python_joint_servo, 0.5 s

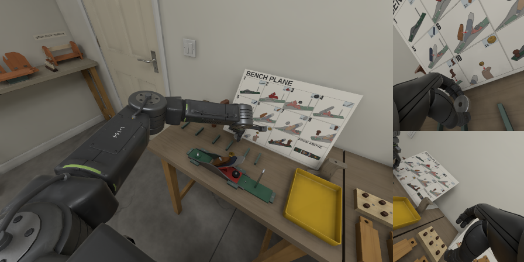R joints 133 116 -120 129 76 -47 7, 432 -399 1041, 41 9 -91, 89 19 42, 52, tips 11 7 104, 18 72 105, 3 72 105, -8 31 50, -17 32 45. L joints 87 24 -101 79 53 -67 83, 649 103 897, 0 -3 -100, -96 -27 1, 29, tips 13 -18 104, 20 -59 105, 5 -60 105, -8 -35 48, -18 -34 44. Torso joints 699. Base. Camera 128 37 1375, 65 35 -67, 47 -88 0
right.servo_j([2.324, 2.020, -2.094, 2.254, 1.334, -0.818, 0.116])
right.gripper.move(0.052)
right.move_thumb(0.011, 0.007, 0.104)
right.move_index(0.018, 0.072, 0.105)
right.move_middle(0.003, 0.072, 0.105)
right.move_ring(-0.008, 0.031, 0.050)
right.move_little(-0.017, 0.032, 0.045)
left.servo_j([1.521, 0.425, -1.765, 1.374, 0.922, -1.164, 1.441])
left.gripper.move(0.029)
left.move_thumb(0.013, -0.018, 0.104)
left.move_index(0.020, -0.059, 0.105)
left.move_middle(0.005, -0.060, 0.105)
left.move_ring(-0.008, -0.035, 0.048)
left.move_little(-0.018, -0.034, 0.044)
torso.move(0.699)
base.move(0.000, 0.000, 0.000)

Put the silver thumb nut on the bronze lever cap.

right.servo_j([2.328, 2.018, -2.093, 2.253, 1.335, -0.822, 0.117])
right.move_little(-0.016, 0.031, 0.046)
left.servo_j([1.758, 0.690, -1.864, 1.826, 1.096, -1.245, 2.181])
left.gripper.move(0.014)
left.move_thumb(0.014, -0.035, 0.100)
left.move_index(0.019, -0.050, 0.103)
left.move_middle(0.005, -0.051, 0.103)
left.move_little(-0.018, -0.035, 0.043)
torso.move(0.698)
